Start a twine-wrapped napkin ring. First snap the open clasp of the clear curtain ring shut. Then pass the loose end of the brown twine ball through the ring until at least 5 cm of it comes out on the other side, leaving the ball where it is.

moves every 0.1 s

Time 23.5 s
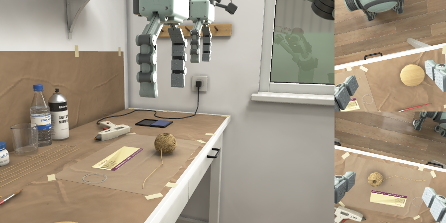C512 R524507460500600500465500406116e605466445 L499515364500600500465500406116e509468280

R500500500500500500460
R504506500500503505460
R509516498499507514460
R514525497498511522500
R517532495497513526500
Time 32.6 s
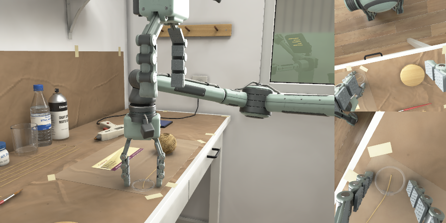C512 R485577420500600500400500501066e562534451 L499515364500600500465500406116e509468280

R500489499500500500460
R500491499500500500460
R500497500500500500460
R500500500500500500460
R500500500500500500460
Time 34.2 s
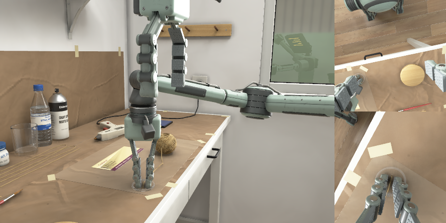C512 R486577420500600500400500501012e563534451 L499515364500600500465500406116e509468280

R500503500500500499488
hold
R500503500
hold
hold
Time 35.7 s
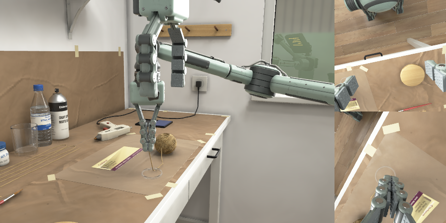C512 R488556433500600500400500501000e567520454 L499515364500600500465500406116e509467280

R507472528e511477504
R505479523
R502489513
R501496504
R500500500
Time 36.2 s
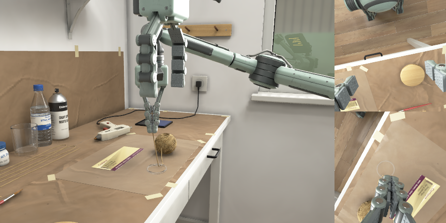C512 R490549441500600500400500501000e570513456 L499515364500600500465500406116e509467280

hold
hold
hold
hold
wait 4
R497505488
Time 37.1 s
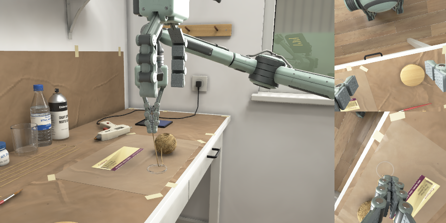C512 R490549441500600500400500501000e570513456 L499515364500600500465500406116e509467280

R495511476500499501500
R493521469
R493530469
R494537472
R495539477e493515497
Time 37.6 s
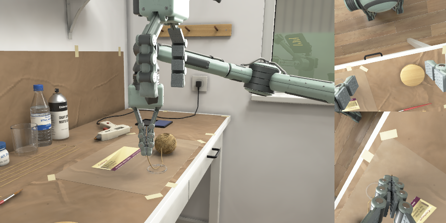C512 R487562426500600500400500500000e565519454 L499515364500600500465500406116e509467280

R497536485e498511499
R498530492e499511500
R499521497
R499514498499500500516
hold
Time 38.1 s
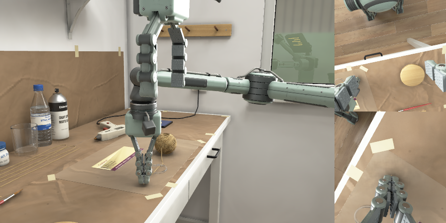C512 R486576422500600500400500500000e564525453 L499515364500600500465500406116e509467280

R500502500
hold
hold
hold
hold
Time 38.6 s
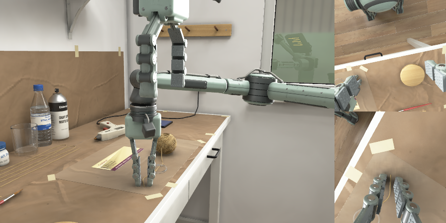C512 R486577421500600500400500500016e564525453 L499515364500600500465500406116e509467280

hold
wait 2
R500485500500500500540
R500470500500500500540
R500459500500500500540
R500456500500500500540
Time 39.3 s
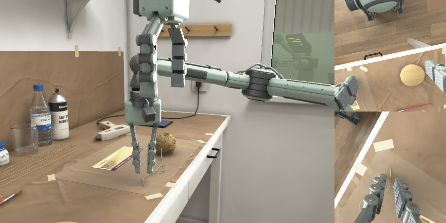C512 R486566422500600500400500500017e564521453 L499515364500600500465500406116e509467280

R500459500500500500540e497480496
R500468500500500500540e497482496
R500482500501500500540
R500494500500500500540
R500500500500500500540
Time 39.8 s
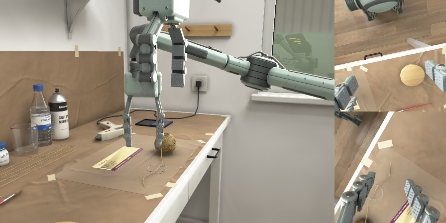C512 R486552421500600500400500500062e563514451 L499515364500600500465500406116e509467280

R500501500500500500540
R500500500500500500540
R500500500500500500529
hold
hold
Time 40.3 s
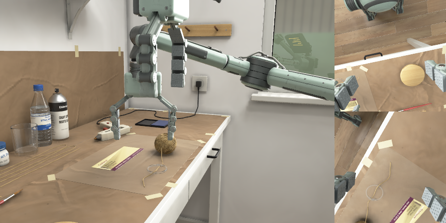C512 R486552422500600500400500500116e563514451 L499515364500600500465500406116e509467280

hold
hold
hold
hold
hold
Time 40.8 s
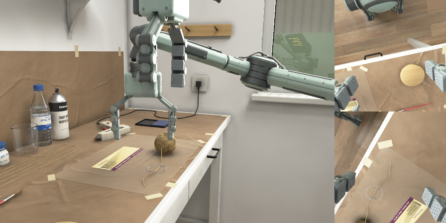C512 R486552422500600500400500500116e563514451 L499515364500600500465500406116e509467280

hold
hold
hold
hold
hold
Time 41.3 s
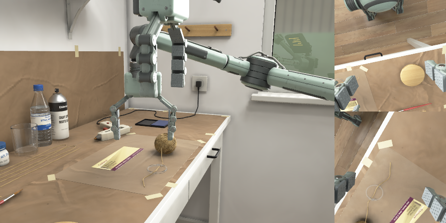C512 R486552422500600500400500500116e563514451 L499515364500600500465500406116e509467280

done
